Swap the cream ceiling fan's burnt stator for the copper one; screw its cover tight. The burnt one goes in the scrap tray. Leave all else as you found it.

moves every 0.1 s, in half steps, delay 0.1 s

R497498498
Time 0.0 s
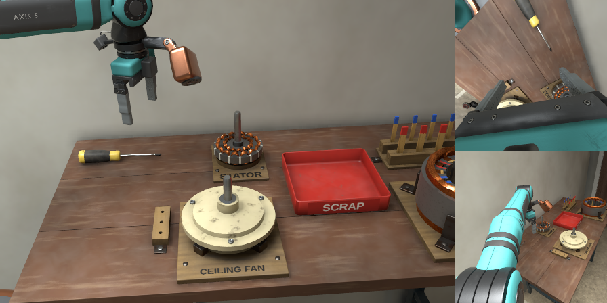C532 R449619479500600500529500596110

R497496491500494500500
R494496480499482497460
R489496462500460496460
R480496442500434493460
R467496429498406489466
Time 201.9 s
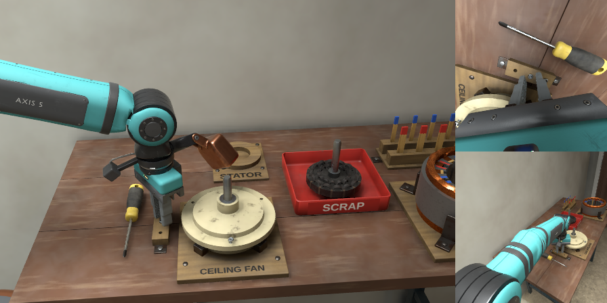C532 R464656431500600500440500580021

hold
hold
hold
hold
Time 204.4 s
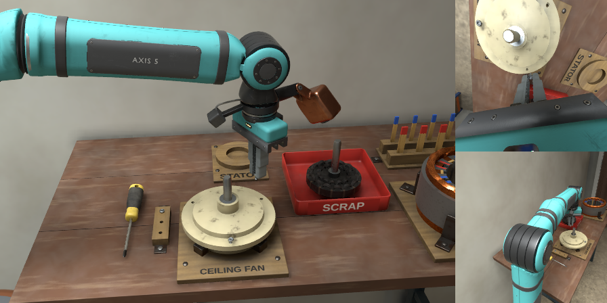C532 R513635439499600500444499583009

R513520501
hold
hold
hold
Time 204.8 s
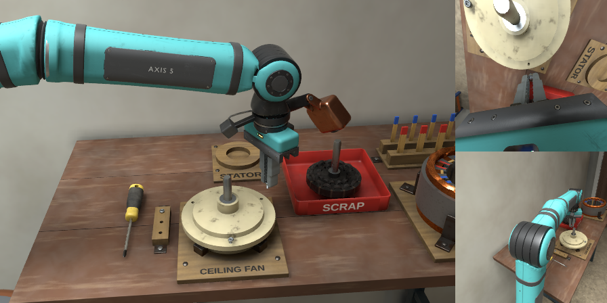C532 R518640439500600500444500583009

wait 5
R495498497
R492500495
R488504492
R487504491
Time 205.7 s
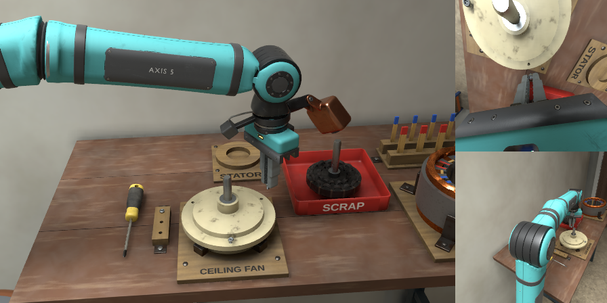C532 R518641439500600500444500583009

R487504491
R488504490
R488504490
R487506491
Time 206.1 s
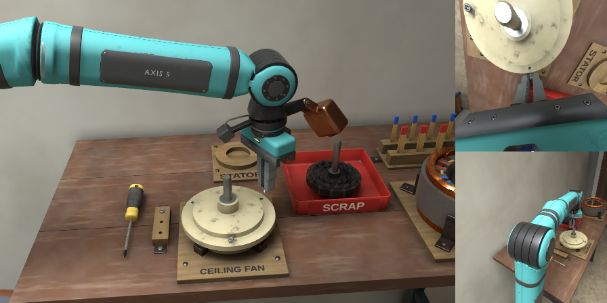C532 R516642438500600500444500583009

R490508494
R493508496
R497508498
R498508499
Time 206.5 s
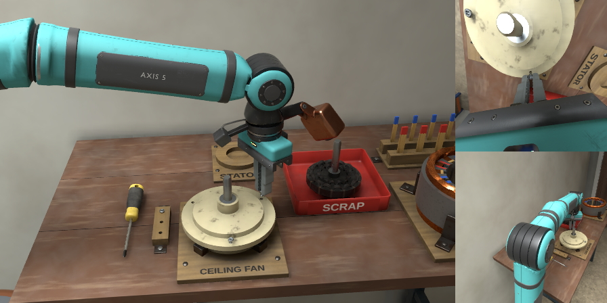C532 R515643437500600500444500583009

R498506499
R498506499
hold
R497504498
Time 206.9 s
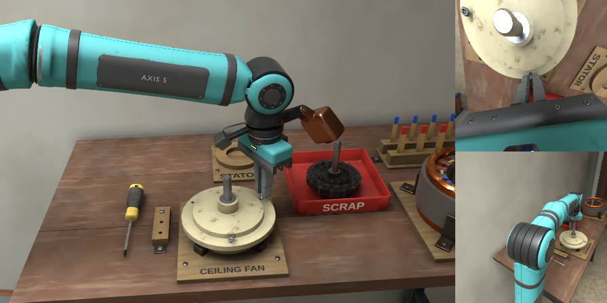C532 R515645437500600500444500583009

R497504501
R496504500
R497504501
R498498499
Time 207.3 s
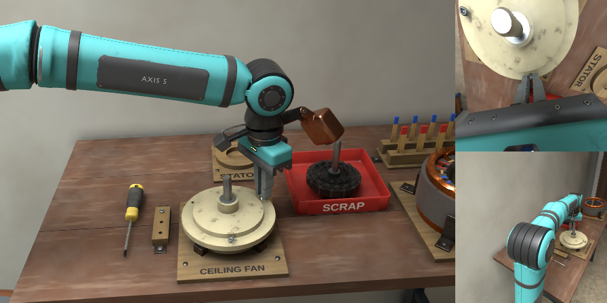C532 R515645437500600500444500583009

hold
hold
hold
R498494499
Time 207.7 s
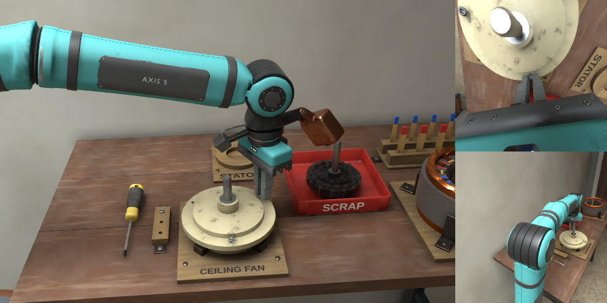C532 R514646437500600500444500583009

hold
hold
R498494499
R498494499
R498494499
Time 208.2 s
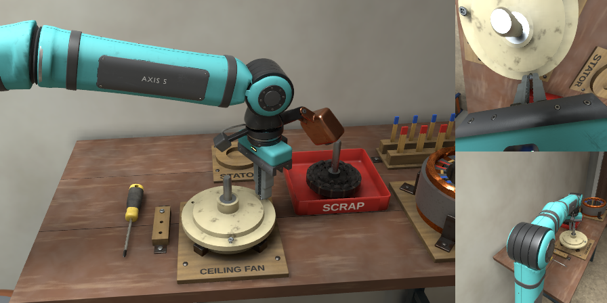C532 R515645437500600500444500583009

hold
hold
hold
R498498499
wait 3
R497500501
hold
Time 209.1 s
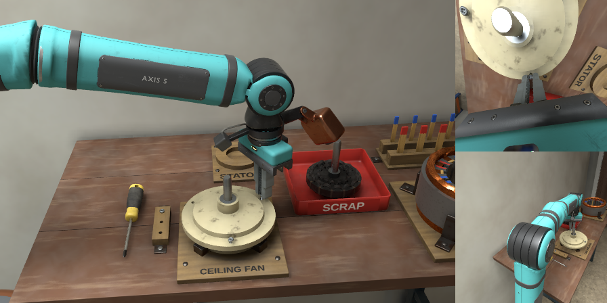C532 R515645437500600500444500583009

R497502501
R498502499
R497504498
R498498499
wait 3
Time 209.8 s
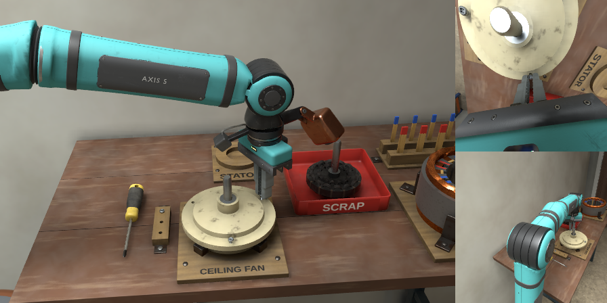C532 R515645437500600500444500583009

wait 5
R497500498
hold
hold
hold
R498500499
hold
hold
R498500496
R497500498
R496500500
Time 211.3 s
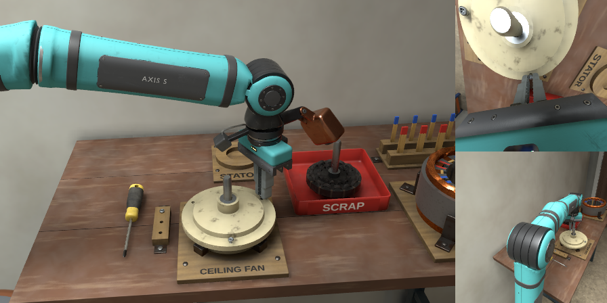C532 R515645437500600500444500583009

hold
R496500502
R500498500
hold
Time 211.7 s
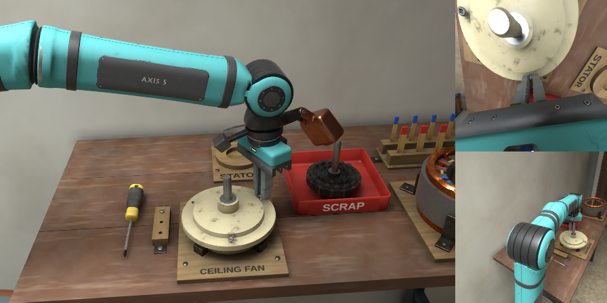C532 R514646437500600500444500583009

R501498498
R499500497
R499502497
R497502498
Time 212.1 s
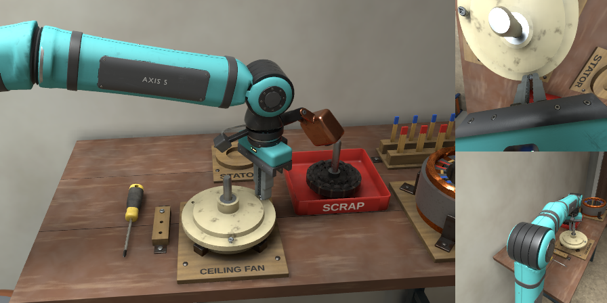C532 R514646437500600500444500583009

R497502498502500501500
hold
R498502499
hold
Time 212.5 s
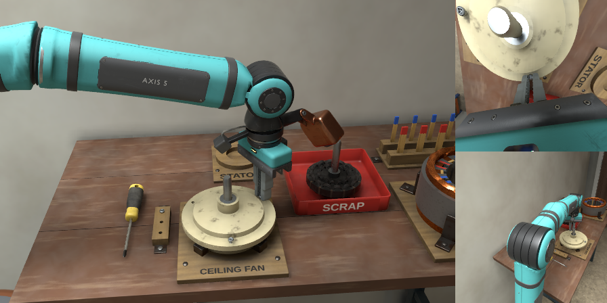C532 R514646437500600500444499583009

hold
R498502499500500500500
R498500499
hold
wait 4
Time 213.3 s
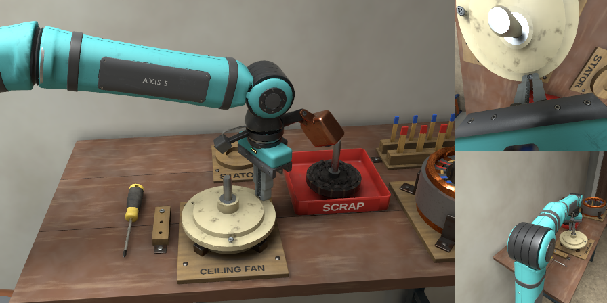C532 R514646437499600500444499583009

R497500498
hold
hold
hold
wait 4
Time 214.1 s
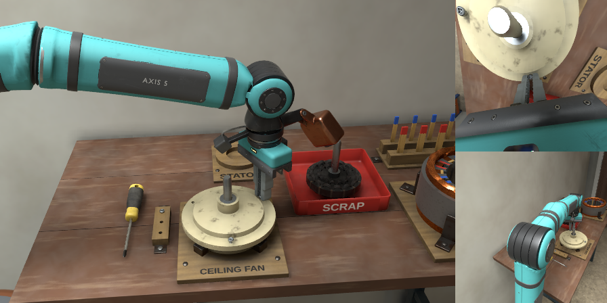C532 R514646437499600500444499583009

R496500500
hold
R497500501
R500500500
R499500497
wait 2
R498500496
R499500494
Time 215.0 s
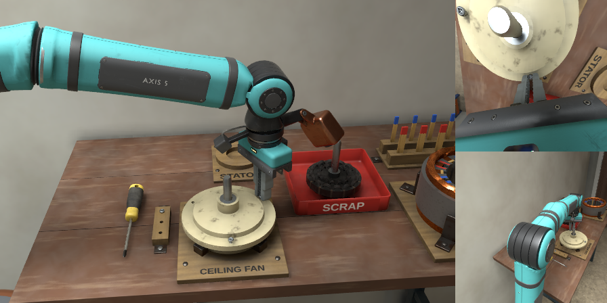C532 R514646437499600500444499583009

hold
R496500495
R493500496
hold
R492500497
R494500498
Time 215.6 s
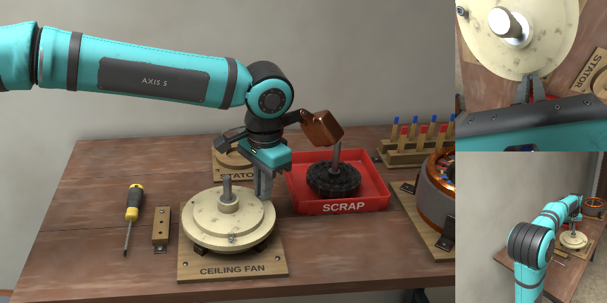C532 R514646437500600501444499583009

R494500501
R498500503
R501500503499502502500
R502500504
R505500503
R505500503500500500500
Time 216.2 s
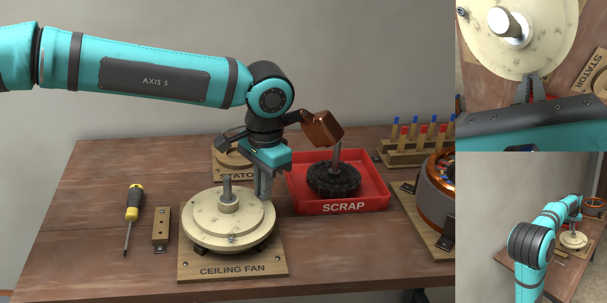C532 R514646437499600500445500583009

R498498499
hold
hold
hold
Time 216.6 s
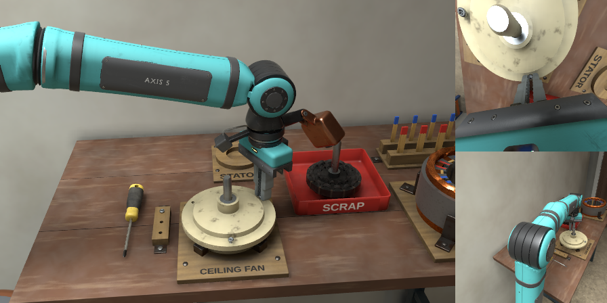C532 R514646437498600500445500583009

hold
R498496499500500500500
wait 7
R498496499500500500512
hold
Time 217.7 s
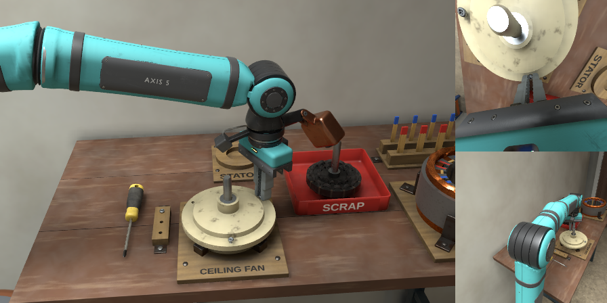C532 R514646437498600500445500583009

hold
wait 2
R497494498
R498490499501500498500
R498482499
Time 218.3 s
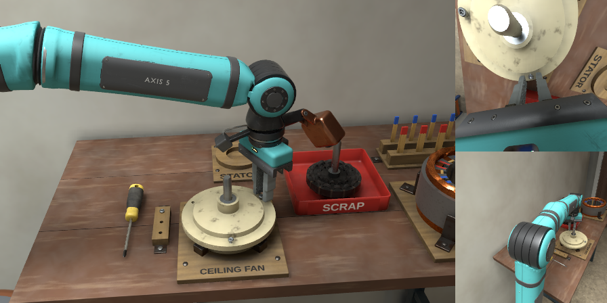C532 R514646437498600499445499583021

R497474501501498498500
R490468501501490498500
R476466501501476498500
R447458501501450498500
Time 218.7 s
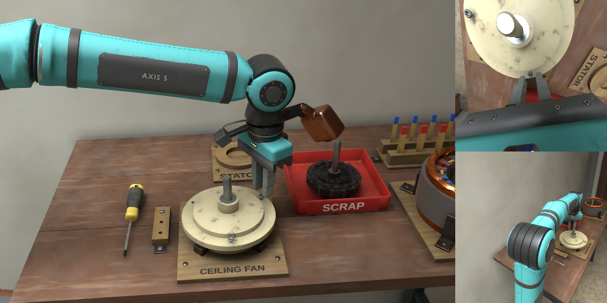C532 R514643437499600500443500582021

R414452504500424500500
R382456505502404501500
R363468507502394501500
R351488506503390499500
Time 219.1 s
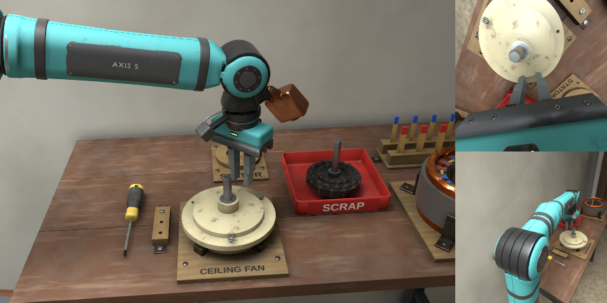C532 R501636438499600500415500553021

R345506507503390499500
R348526507503392499500
R358544506500396500500
R378564505500404500500
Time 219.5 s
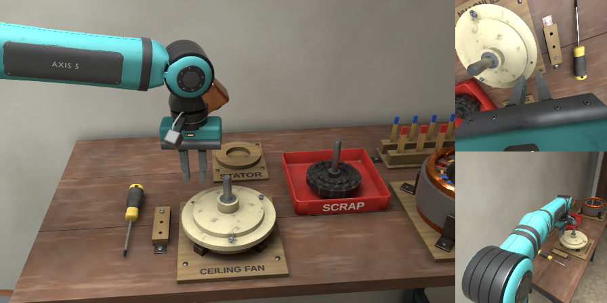C532 R478638439500600501400500497021

R401578505500416500500
R431580503502438501500
R458574502501460503500
R481558500
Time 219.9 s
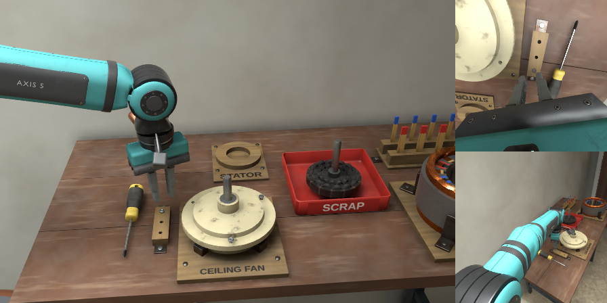C532 R463649439500600500411501454021

R493542500500492500500
R496524500
R497510501
R498504499500500500500
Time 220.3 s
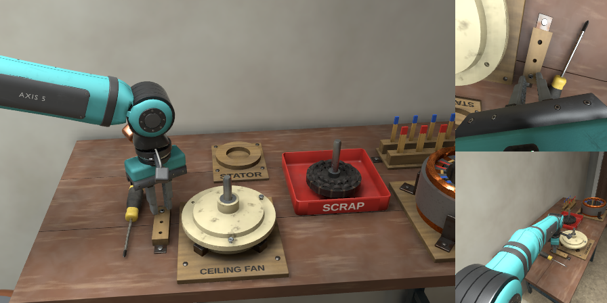C532 R462656440500600500414500449021

R498500499500500500479
hold
hold
hold
hold
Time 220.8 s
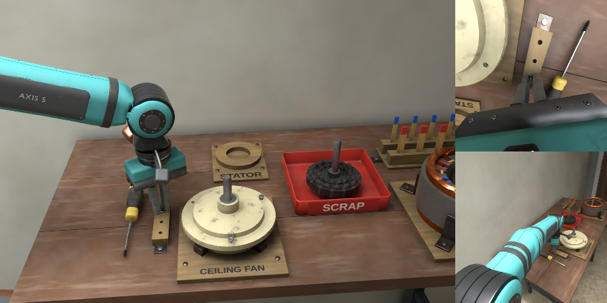C532 R462657439500600500414500449009

hold
R498494499
R498488499
R498476499
R498466499
R503464499500494500500
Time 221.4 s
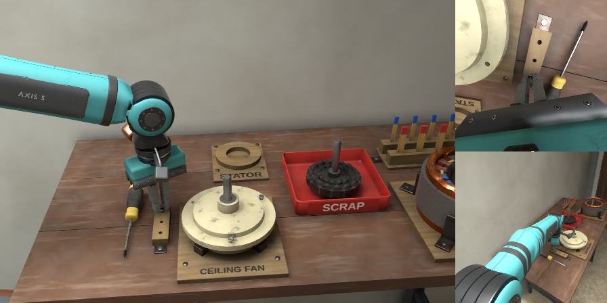C532 R462655439500600500414500449009

R509464497500484500500
R529458492500462500500
R546450487500440500500
R560442484500426500500
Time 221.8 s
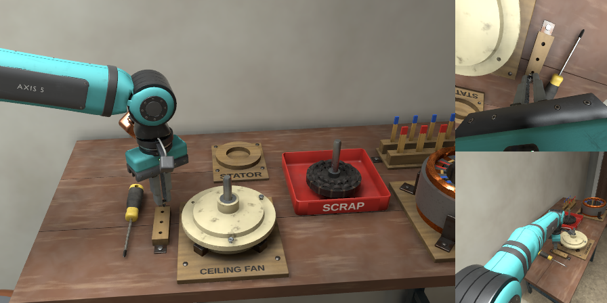C532 R464649439500600501420500440009

R561446482500422500500
R547456485500438500500
R533470490500456500500
hold
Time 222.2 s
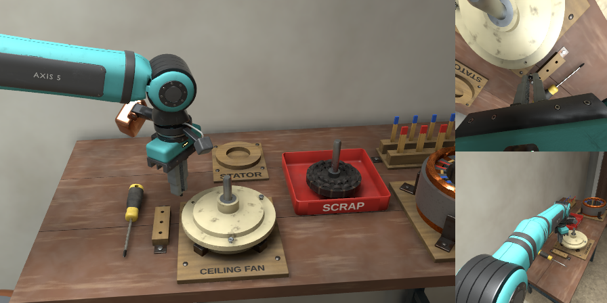C532 R473642437499600501449500414009

hold
R501496498500496500500
R498498499
hold
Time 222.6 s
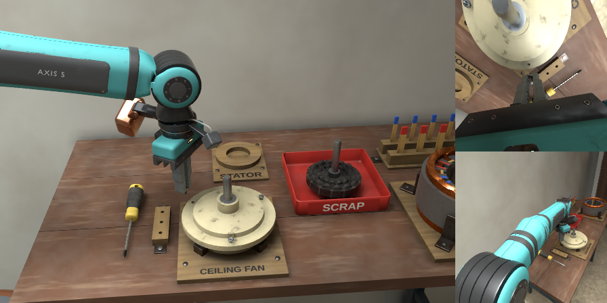C532 R475640436499600501455500410009

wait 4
R499498497
R502500497
R506504494498500499500
R509506494
R512506493
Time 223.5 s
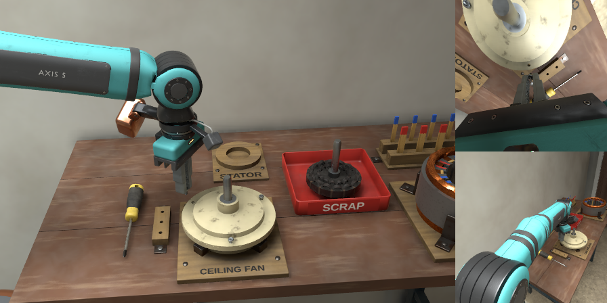C532 R475641436499600501456500410009

R512506493
R512504493
R509506494
R505508496
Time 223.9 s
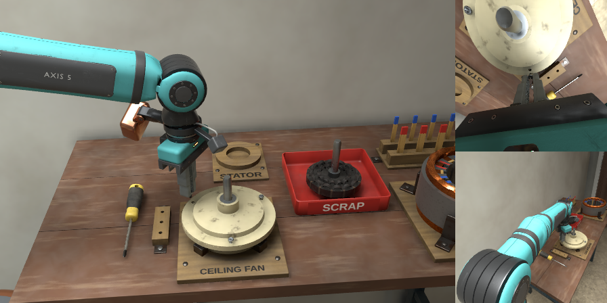C532 R477642435499600500456500410009

R501510498
R498510499
R498508499
R498506499
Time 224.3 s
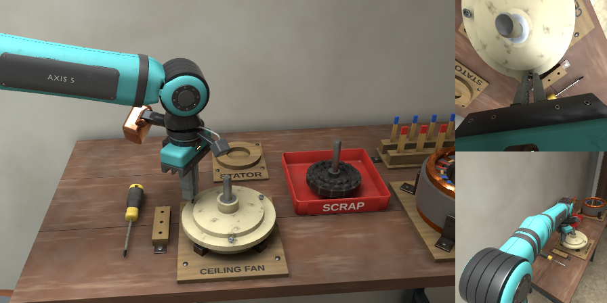C532 R478644435500600500456500410009

R498504499
R498502499
hold
hold
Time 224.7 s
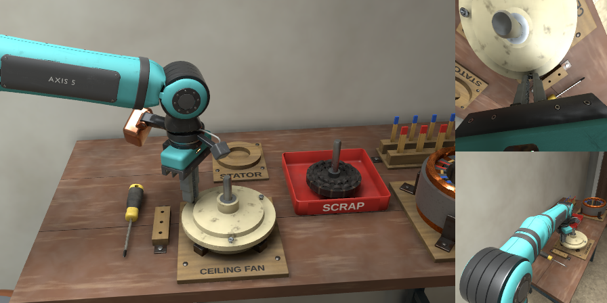C532 R478645435500600500456500410009

hold
R498500499
R498502499
hold
R497504498
hold
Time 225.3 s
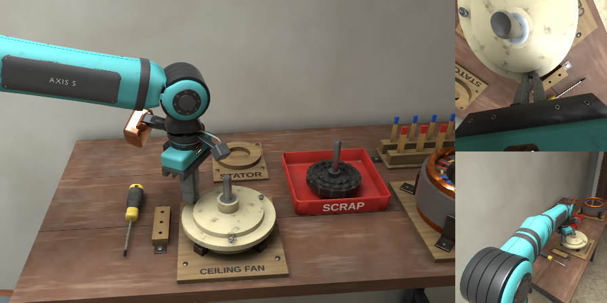C532 R478646435500600500456500410009

R498504499
R498502499
hold
R498498499
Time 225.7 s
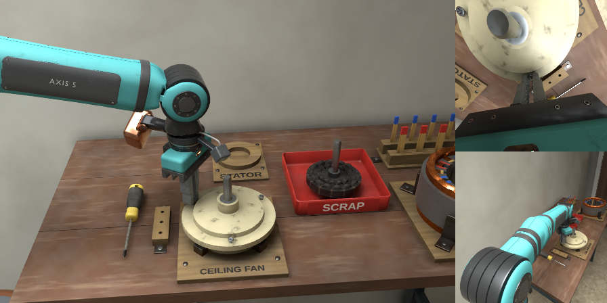C532 R478647435499600500456500410009

hold
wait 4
R498498499501500498512
hold
hold
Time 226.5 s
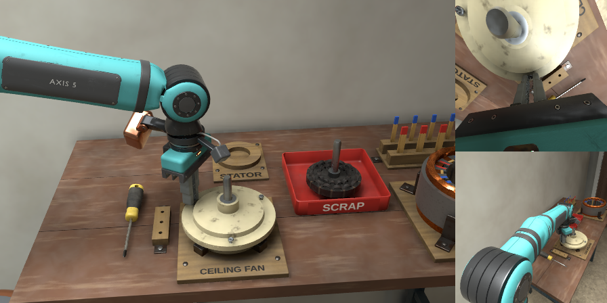C532 R478647435499600500456500410018

hold
hold
R498494499
R498490499
R498482499
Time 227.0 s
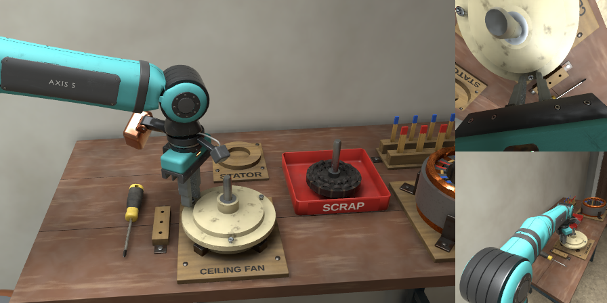C532 R478647435500600500456500410021

R497474501
R493470503497506501500
R487468509496514500525
R470464524489530498500
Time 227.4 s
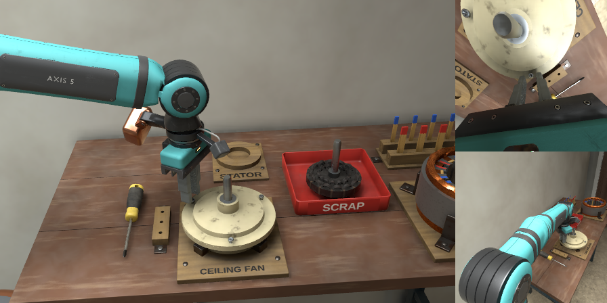C532 R478644435500600500455500411021

R451458540482548495500
R425454561477566492500
R404454579472578489500
R389464591469586485500
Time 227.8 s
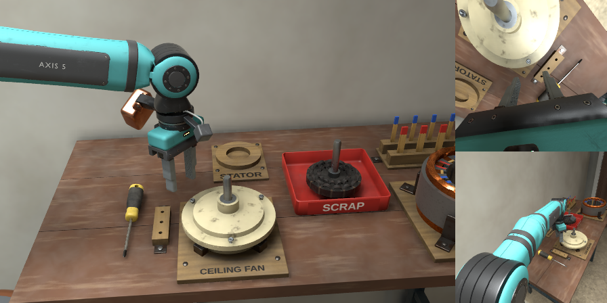C532 R472638440501600492437494422046

R382474598468590479500
R388486592470588476500
R399496583473580475500
R422502562478564479500
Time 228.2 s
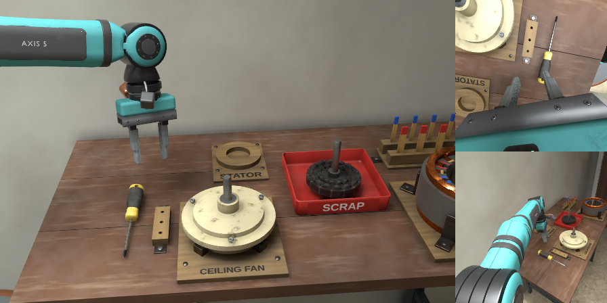C532 R455634454502597474408492461046

R445506541485548483500
R469506523492530490500
hold
hold
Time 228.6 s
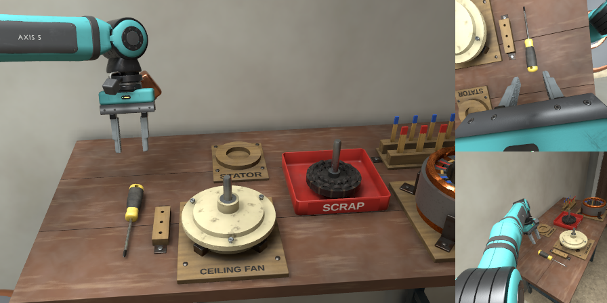C532 R445634463503593463400499491046

hold
R497496501500500500500
hold
hold
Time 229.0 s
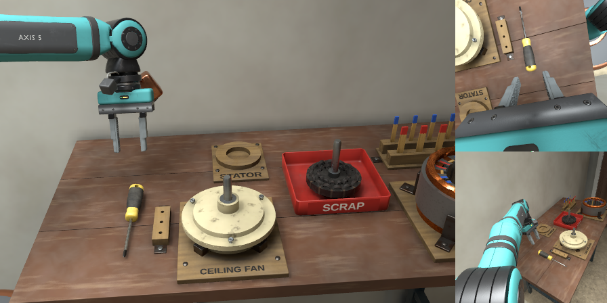C532 R444635463502593463400500494046

R498498499
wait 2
R497508493
R499522487
R501548477500502500500
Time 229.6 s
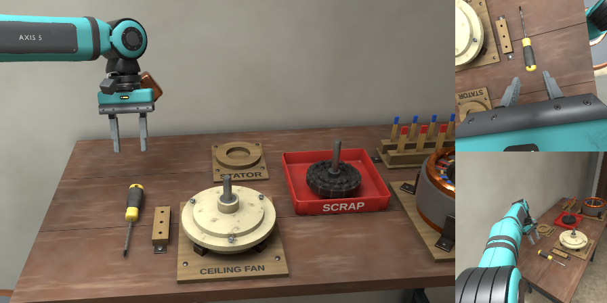C532 R444635463502593463400500494046

R503572469500504500500
R503588462
R503594462
R499586464
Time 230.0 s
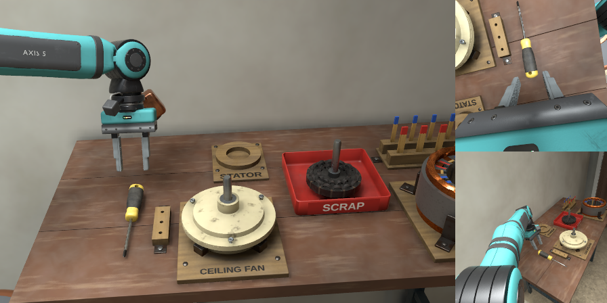C532 R445646458501593463400500495046

R499574468
R498554477
R499536483
R499520490
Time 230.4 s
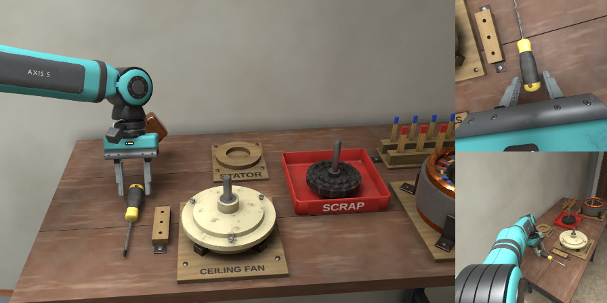C532 R445658454501593463400500495046

R498510492
R498504496
hold
hold
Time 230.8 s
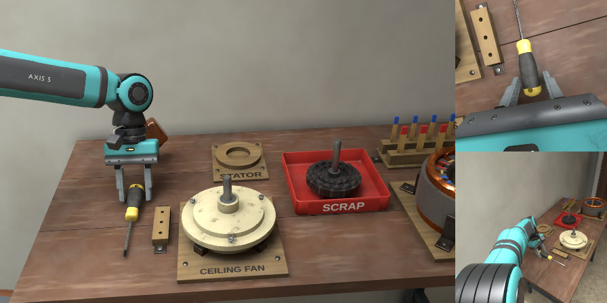C532 R446660453501593463400500495046

R498498499500502500460
R498498499500502500460
R498498499500502500460
R498498499500500500490
R498498499501500498490
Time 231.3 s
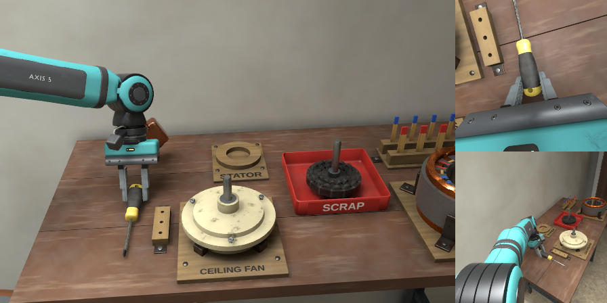C532 R446660453501593463400500496032

R498498499501500498490
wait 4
R498494499
R498488499
R498476499
